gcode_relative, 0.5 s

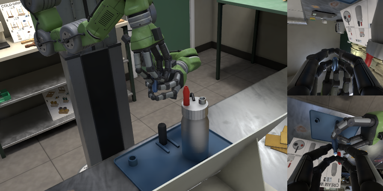R 554 -22 256, 28 10 -95, -35 94 0, 13, tips 18 -14 146, 18 15 146, -18 6 145, -18 -5 146. L 536 -23 202, 54 -84 4, 84 54 0, 0, tips 19 5 146, 18 -7 146, -18 -14 146, -18 15 146. Base. Camera 1205 -391 638, -78 38 -50, 48 87 -9

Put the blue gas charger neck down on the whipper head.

T1 G91 G1 X0.0 Y0.0 Z0.0 A0.0 B0.0 C0.0 S21.2
T1 M100 (thumb) 0.0 -12.0 2.9
T1 M100 (index) 0.0 15.5 4.3
T1 M100 (middle) 0.0 14.4 4.4
T1 M100 (ring) 0.0 -14.4 4.5
T2 M100 (thumb) 0.0 2.4 0.7
T2 M100 (index) 0.0 -4.2 1.9
T2 M100 (middle) 0.0 -3.1 0.8
T2 M100 (ring) 0.0 2.7 0.9
